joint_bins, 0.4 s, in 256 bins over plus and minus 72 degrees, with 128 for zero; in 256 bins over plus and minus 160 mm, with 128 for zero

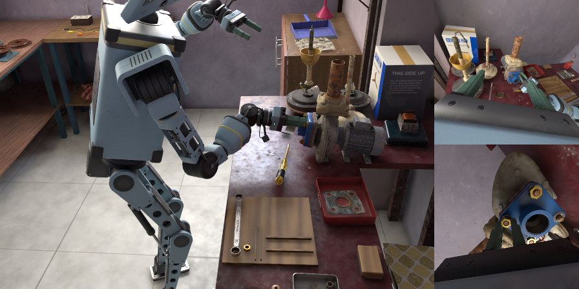R joints 34 4 -39 93 -61 -66 11, 583 -143 913, 92 -37 -14, 8 51 -86, 18. L joints 65 55 -28 130 -110 57 14, 491 167 1179, 64 -67 -39, -72 -69 0, 90. Torso joints 473. Base. Camera -49 -1456 1773, 18 82 -55, 97 -25 -6

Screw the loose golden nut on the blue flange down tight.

129 129 126 128 129 126 115 77 128 128 128 128 128 128 127 209 128 128 128 128
